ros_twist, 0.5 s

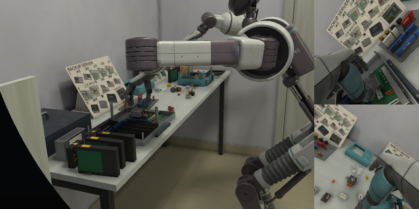R 588 -463 1014, 0 0 -100, 100 -1 0, 82, tips 22 -11 152, 21 129 153, 8 54 93. L 671 136 868, 0 26 -97, -100 2 0, 63, tips 22 -16 153, 30 -99 154, 6 -100 154. Base. Camera -33 1528 1325, 38 -88 -29, -92 -39 -4

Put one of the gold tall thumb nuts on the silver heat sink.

right_twist: {linear: {x: 0.019, y: 0.038, z: -0.010}, angular: {x: 0.00, y: 0.00, z: 0.07}}
right_gripper: {position: 0.069}
right_thumb: {thumb_x: 0.000, thumb_y: 0.020, thumb_z: 0.002}
right_index: {index_x: 0.000, index_y: -0.027, index_z: 0.004}
right_middle: {middle_x: 0.000, middle_y: 0.000, middle_z: 0.000}
left_twist: {linear: {x: -0.002, y: 0.011, z: 0.040}, angular: {x: -0.01, y: -0.01, z: 0.00}}
left_gripper: {position: 0.063}
left_thumb: {thumb_x: 0.000, thumb_y: 0.000, thumb_z: 0.000}
left_index: {index_x: 0.000, index_y: 0.000, index_z: 0.000}
left_middle: {middle_x: 0.000, middle_y: 0.000, middle_z: 0.000}
cmd_vel: {linear: {x: 0.000, y: 0.000}, angular: {z: 0.000}}
